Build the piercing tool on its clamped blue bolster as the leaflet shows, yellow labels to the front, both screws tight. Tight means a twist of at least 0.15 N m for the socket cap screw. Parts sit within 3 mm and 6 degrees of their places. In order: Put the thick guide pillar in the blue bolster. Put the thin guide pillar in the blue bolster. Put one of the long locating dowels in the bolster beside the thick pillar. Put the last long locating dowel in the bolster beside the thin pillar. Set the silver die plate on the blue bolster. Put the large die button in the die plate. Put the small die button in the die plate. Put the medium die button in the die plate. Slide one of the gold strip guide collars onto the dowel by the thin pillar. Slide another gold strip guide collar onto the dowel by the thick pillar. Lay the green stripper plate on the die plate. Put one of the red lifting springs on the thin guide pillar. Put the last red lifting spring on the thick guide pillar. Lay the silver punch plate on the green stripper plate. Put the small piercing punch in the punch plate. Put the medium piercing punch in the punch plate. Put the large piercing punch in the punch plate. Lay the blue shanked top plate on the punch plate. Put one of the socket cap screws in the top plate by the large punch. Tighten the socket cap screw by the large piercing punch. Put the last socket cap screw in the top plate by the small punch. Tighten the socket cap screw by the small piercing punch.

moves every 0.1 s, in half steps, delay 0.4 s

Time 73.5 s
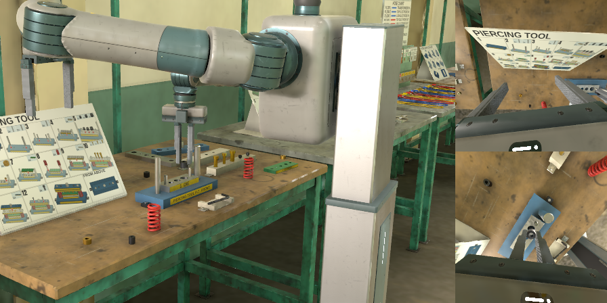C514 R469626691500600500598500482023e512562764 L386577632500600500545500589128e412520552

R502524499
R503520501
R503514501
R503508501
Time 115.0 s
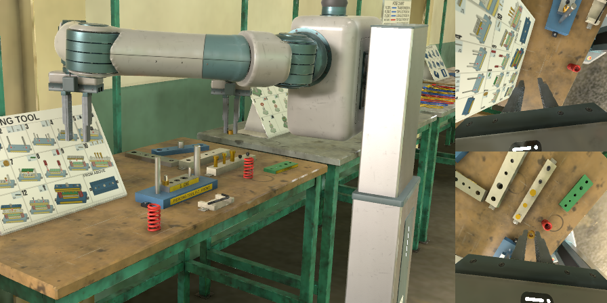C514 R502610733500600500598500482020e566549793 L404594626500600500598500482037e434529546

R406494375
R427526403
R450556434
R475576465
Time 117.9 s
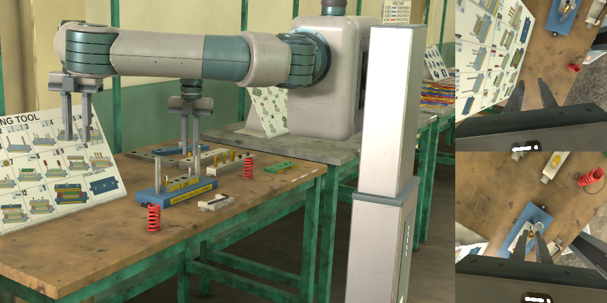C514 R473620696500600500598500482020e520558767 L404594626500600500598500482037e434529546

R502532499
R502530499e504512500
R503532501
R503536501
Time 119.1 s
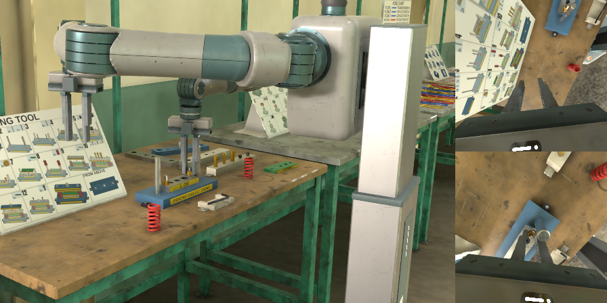C514 R473636696500600500598500482020e521566766 L404594626500600500598500482037e434529546

R503498501498500501540
R503498501500500500540
R503498501500500500526
hold
hold
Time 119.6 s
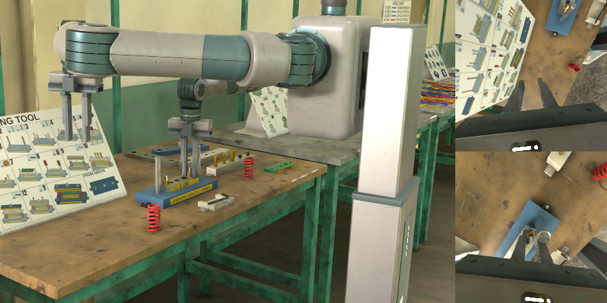C514 R473636696500600500598500482020e521567766 L404594626500600500598500482037e434529546

R503496501
R503484501
R503468501
R505434504500502500500
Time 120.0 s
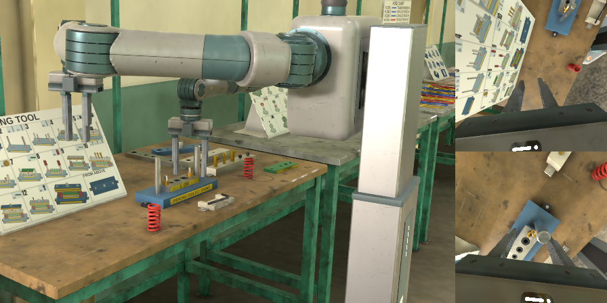C514 R473636696500600500598500482076e522567766 L404594626500600500598500482037e434529546

R511404512
R523382531500506500500
R538378552500508500500
R559398580500514500500
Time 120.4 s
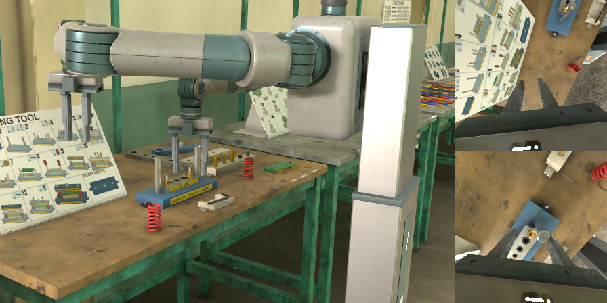C514 R473635696500600500598500482076e521566766 L404594626500600500598500482037e434529546

R577426600500518500500
R590460613500520500500
R597488617500522500500
R605512615501522497500
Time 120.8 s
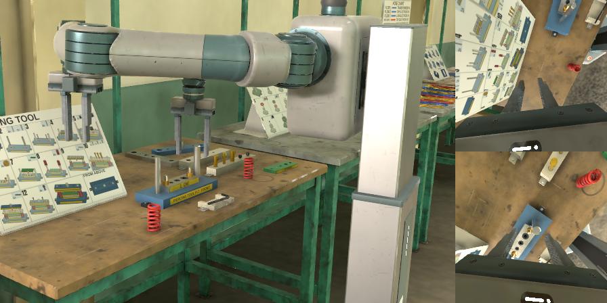C514 R476618700500600500598500479076e523556771 L404594626500600500598500482037e434529546

R607526611501522497500e657498565
R610534608501522497500
R614538603502522499500
R617538599500522500500
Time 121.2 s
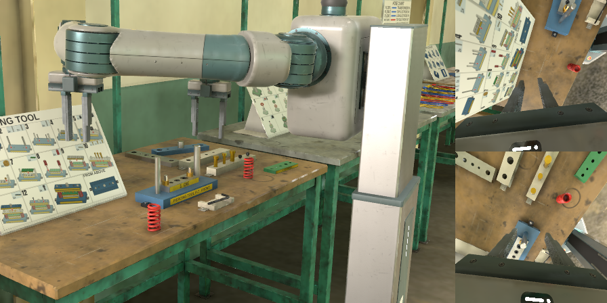C514 R488610717499600499595501470076e541551784 L404594626500600500598500482037e434529546

R619538596500522500500
R622538592500522500500
R626540586502522499500
R628544582502522499500
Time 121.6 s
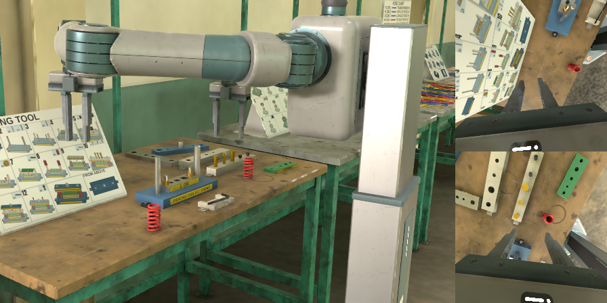C514 R505614734500600500591500458076e567551793 L405594626500600500598500482037e434529546

R627548576502520499500
R624556569502520499500
R614562560500518500500
R588564544500514500500
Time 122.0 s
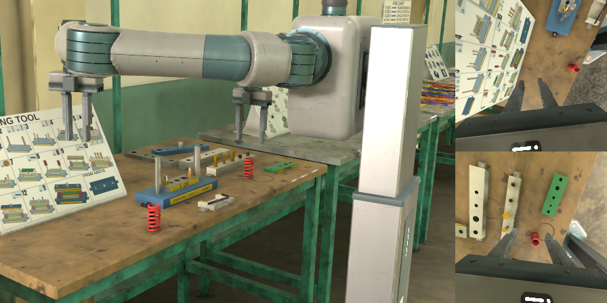C514 R524621749499600499585500447076e596549796 L405594626500600500598500482037e434529546

R560562530
R532548515
R514532506502502499500
R504516500
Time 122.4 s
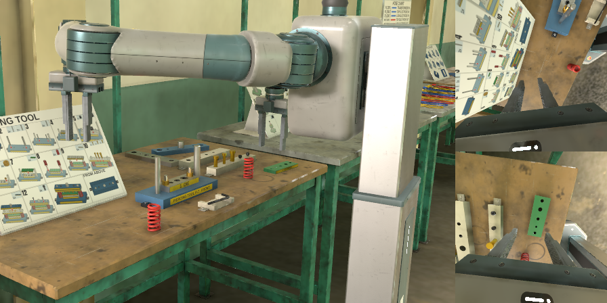C514 R544630761499600500579500438076e621543792 L405594626500600500598500482037e434529546

hold
hold
R502500499500500500500
hold
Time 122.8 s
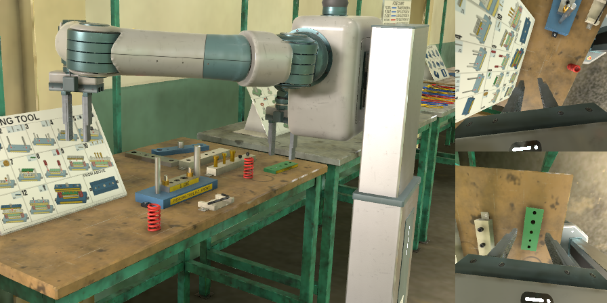C514 R551638765499600500576500435076e627542790 L405594626500600500598500482037e434529546

L501498497
hold
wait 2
R501498497
R500498496
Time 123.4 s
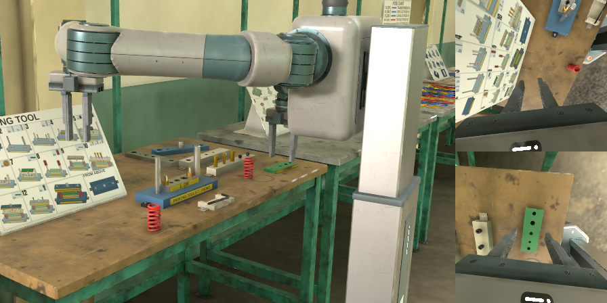C514 R551640765500600500576500435076e627542790 L405594626500600500598500482037e434529546

hold
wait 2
R500510496
R500522496
R500536496
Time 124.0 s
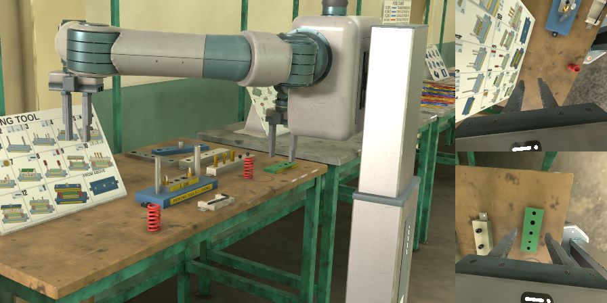C514 R551640764500600500576500435076e627542790 L405594626500600500598500482037e434529546

R500540496
R501536497
R501526497
hold
hold
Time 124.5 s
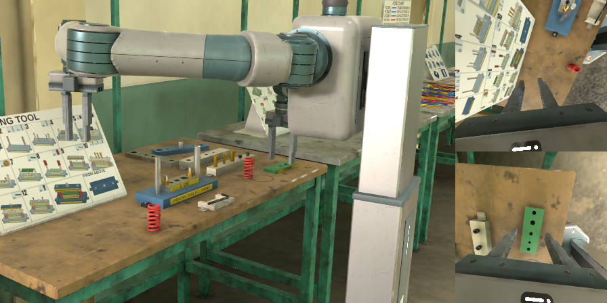C514 R551643764500600500576500435076e626544790 L405594626500600500598500482037e434529546

hold
hold
R502498499500500500460
R502498499500500500460
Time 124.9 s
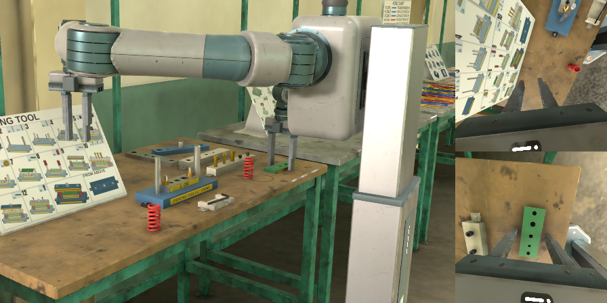C514 R551648764500600500576500435076e624546790 L405594626500600500598500482037e434529546

R502498499500500500460
R502498499500500500490
R502496499500500500490
R502482499500500500490
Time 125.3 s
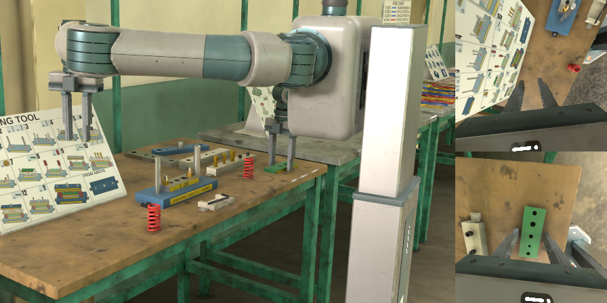C514 R551648764500600500576500435053e624546790 L405594626500600500598500482037e434529546

R501462497
R495428496
R486400489
R458386472
R427388455500498500500e428506522
R396404434500496500500e376526530
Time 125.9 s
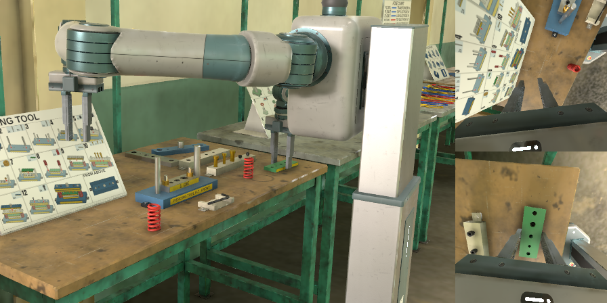C514 R551645764500600500576500435052e625545790 L405594626500600500598500482037e434529546

R377418424e338534530
R369432412500496500500e317534525
R368438406e304526514
R372442400501496502500
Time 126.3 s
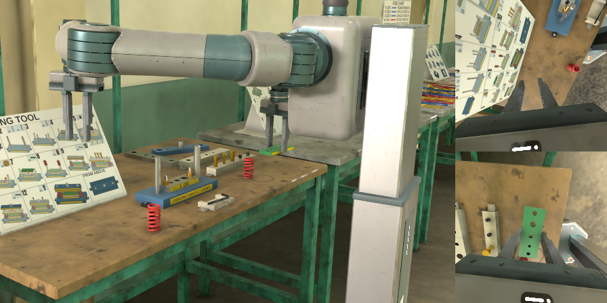C514 R544629760500600500576500435052e622543791 L405594626500600500598500482037e434529546

R374444396501496502500
R377444393501496502500
R378444390
R380444386501496502500e313494448
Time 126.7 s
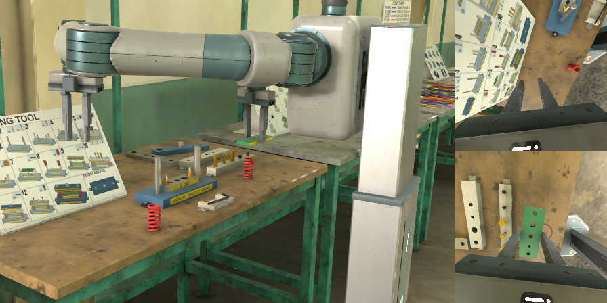C514 R523619747501600500577499437052e596548796 L404594626500600500598500482037e434529546

R386446384e320486436
R390448379500496500500e329478426
R393452375498496501500
R395460372498496501500
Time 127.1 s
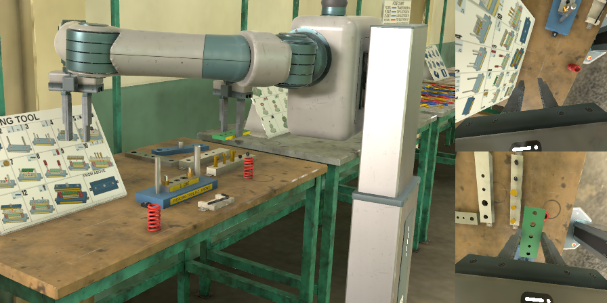C514 R503611730501600500578500438052e564551792 L404594626500600500598500482037e434529546

R398472368499496503500
R403498370501496502500
R413526376
R434568403
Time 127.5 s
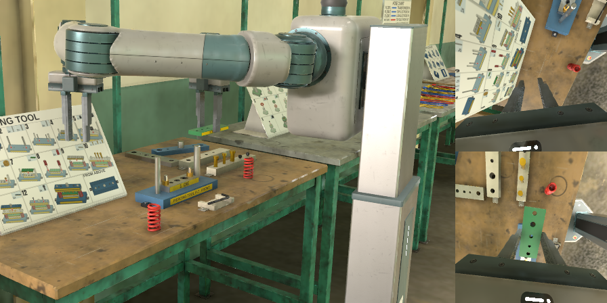C514 R484603711501600500580499440052e536548781 L404594626500600500598500482037e434529546

R459600434499498503500
R481610467
R494598488
R502570499
